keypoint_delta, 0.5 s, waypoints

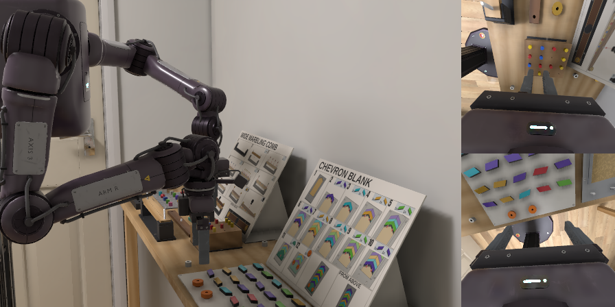R -68 407 1185, 0 100 0, 17 0 -99, 110. L -65 405 1563, 0 100 0, 95 0 33, 19. Base. Camera 531, 0 17 99, 100 1 0

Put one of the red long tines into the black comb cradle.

R500500500500500500500500500 L472553512501500501501500501 B500500500
